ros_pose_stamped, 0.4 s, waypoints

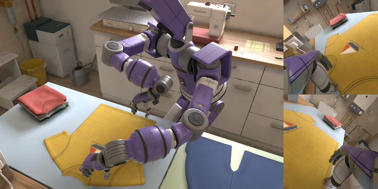R 337 41 52, 0 -1 -100, 52 -85 0, 49, tips 15 15 124, 21 79 126, 4 80 125, -12 80 122. L 657 238 51, 0 0 -100, -53 85 0, 50, tips 15 -14 124, 21 -79 125, 4 -79 125, -12 -80 122. Base. Camera 815 784 850, -43 -66 -61, -84 55 0
right_pose: {position: {x: 0.3369, y: 0.0409, z: 0.0515}, orientation: {x: 0.963, y: 0.271, z: -0.002, w: 0.002}}
right_gripper: {position: 0.0494}
right_thumb: {thumb_x: 0.0153, thumb_y: 0.0148, thumb_z: 0.1244}
right_index: {index_x: 0.0210, index_y: 0.0789, index_z: 0.1257}
right_middle: {middle_x: 0.0040, middle_y: 0.0795, middle_z: 0.1254}
right_ring: {ring_x: -0.0124, ring_y: 0.0798, ring_z: 0.1217}
left_pose: {position: {x: 0.6566, y: 0.2384, z: 0.0509}, orientation: {x: 0.273, y: -0.962, z: 0.000, w: 0.002}}
left_gripper: {position: 0.0500}
left_thumb: {thumb_x: 0.0148, thumb_y: -0.0144, thumb_z: 0.1241}
left_index: {index_x: 0.0209, index_y: -0.0792, index_z: 0.1254}
left_middle: {middle_x: 0.0041, middle_y: -0.0795, middle_z: 0.1254}
left_ring: {ring_x: -0.0124, ring_y: -0.0800, ring_z: 0.1216}
base: {forward: 0.0000, left: 0.0000, turn_left: 0.000}

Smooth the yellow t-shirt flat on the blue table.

right_pose: {position: {x: 0.3328, y: 0.0426, z: 0.0179}, orientation: {x: 0.963, y: 0.268, z: 0.001, w: 0.012}}
right_gripper: {position: 0.0498}
right_thumb: {thumb_x: 0.0153, thumb_y: 0.0145, thumb_z: 0.1244}
right_index: {index_x: 0.0210, index_y: 0.0789, index_z: 0.1256}
right_middle: {middle_x: 0.0040, middle_y: 0.0794, middle_z: 0.1254}
right_ring: {ring_x: -0.0125, ring_y: 0.0797, ring_z: 0.1217}
left_pose: {position: {x: 0.6551, y: 0.2372, z: 0.0172}, orientation: {x: 0.267, y: -0.964, z: 0.009, w: -0.002}}
left_gripper: {position: 0.0501}
left_thumb: {thumb_x: 0.0148, thumb_y: -0.0141, thumb_z: 0.1242}
left_index: {index_x: 0.0209, index_y: -0.0792, index_z: 0.1247}
left_middle: {middle_x: 0.0041, middle_y: -0.0790, middle_z: 0.1253}
left_ring: {ring_x: -0.0124, ring_y: -0.0796, ring_z: 0.1216}
